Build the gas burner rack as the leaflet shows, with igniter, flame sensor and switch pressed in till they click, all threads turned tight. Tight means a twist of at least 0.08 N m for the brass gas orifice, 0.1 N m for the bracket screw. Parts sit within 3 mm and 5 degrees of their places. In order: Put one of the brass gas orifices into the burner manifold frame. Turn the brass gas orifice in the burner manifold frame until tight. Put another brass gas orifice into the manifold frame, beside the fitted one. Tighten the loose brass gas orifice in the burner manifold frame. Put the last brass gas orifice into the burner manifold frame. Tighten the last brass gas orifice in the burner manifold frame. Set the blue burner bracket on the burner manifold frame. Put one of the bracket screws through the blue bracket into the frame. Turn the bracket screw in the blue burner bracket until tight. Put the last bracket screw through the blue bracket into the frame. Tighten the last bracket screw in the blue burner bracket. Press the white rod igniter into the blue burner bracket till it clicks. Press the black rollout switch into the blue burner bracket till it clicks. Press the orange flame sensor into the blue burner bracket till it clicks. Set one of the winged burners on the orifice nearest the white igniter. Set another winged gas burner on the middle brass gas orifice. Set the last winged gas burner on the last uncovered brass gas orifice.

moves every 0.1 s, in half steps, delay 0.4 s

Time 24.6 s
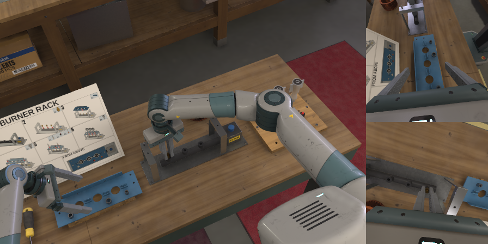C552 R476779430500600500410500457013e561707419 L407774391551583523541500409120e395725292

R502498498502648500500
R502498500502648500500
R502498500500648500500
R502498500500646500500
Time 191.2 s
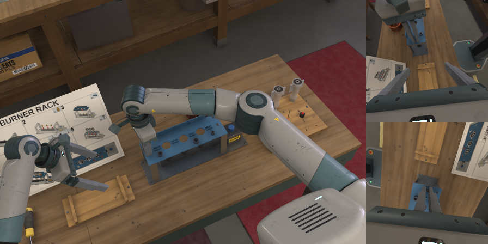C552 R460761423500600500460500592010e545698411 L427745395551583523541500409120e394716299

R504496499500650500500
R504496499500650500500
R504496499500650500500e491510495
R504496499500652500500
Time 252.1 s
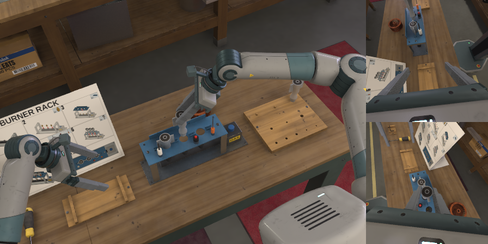C552 R489732436443582500501500600037e612684429 L427745395551583523541500409120e394714298

R506498501
hold
hold
hold
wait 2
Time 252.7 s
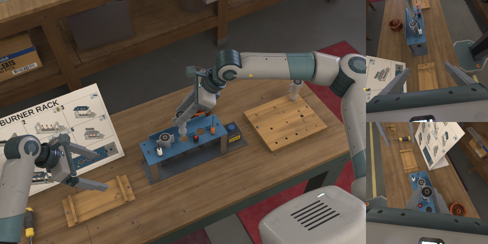C552 R489732436443582500501500600037e612684429 L427745395551583523541500409120e394714298

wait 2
R504514497
R502532498
R502552498
R502564498
R504568497
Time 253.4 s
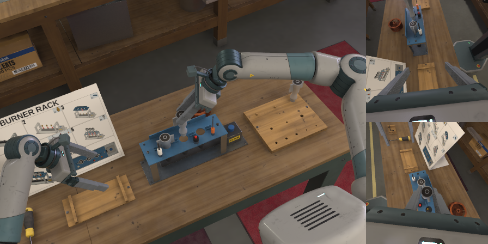C552 R489732437443582500501500600037e613685429 L427745395551583523541500409120e394714298

R504568497
R504556497e500532502
R504546497e496520501
R502534498e498516502
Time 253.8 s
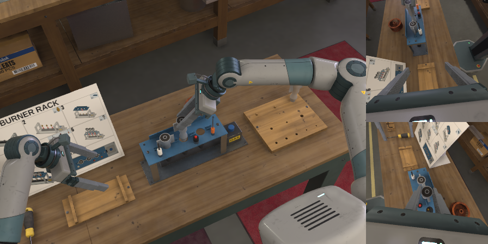C552 R489740437443582500501500600037e613689429 L427745395551583523541500409120e394714298

R504528499
R502514500
hold
hold
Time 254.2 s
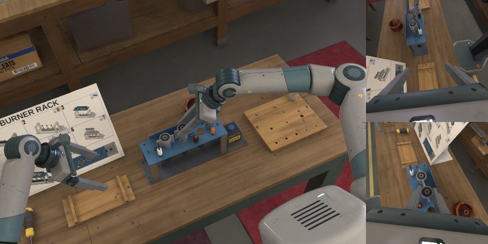C552 R489750436443582500501500600037e613694429 L427745395551583523541500409120e394714298

hold
R504498499500500500510
hold
hold
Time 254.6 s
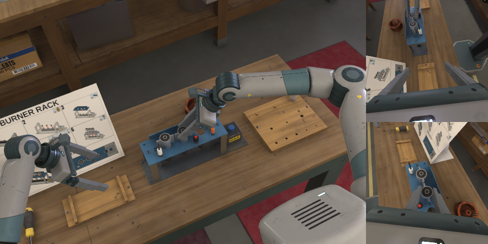C552 R489753436443582500501500600037e613696429 L427745395551583523541500409120e394714298

hold
hold
R502498498
hold
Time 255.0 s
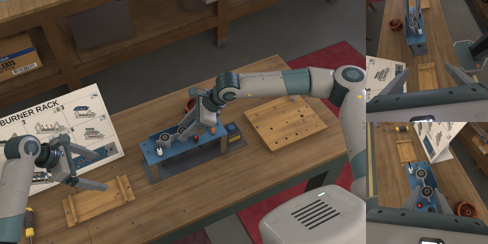C552 R489753437443582500501500600047e613696429 L427745395551583523541500409120e394714298

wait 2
R510474498
R518448499
R535414502
R552398508500500500509
R583408527
R613432545
R634466563e606500479
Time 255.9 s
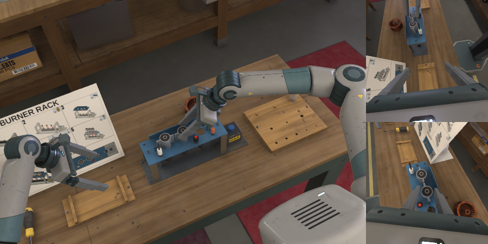C552 R490750437443582500501500600047e614694429 L427745395551583523541500409120e394714298

R644490574e609514474
R647504580e605520471
R647510580e598520468
R646510578
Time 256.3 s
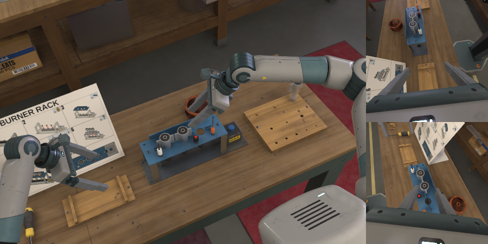C552 R501736440443582501501500600056e624688428 L427745395551583523541500409120e394714298

R646510578
R645510580
R645510580
R645512580
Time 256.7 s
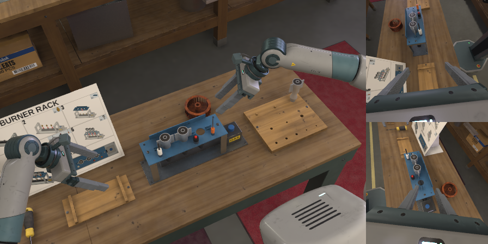C552 R525735453442582500501500600056e643690423 L427745395551583523541500409120e394714298

R644512578
R644512578e535506478
R644512578
R645508580
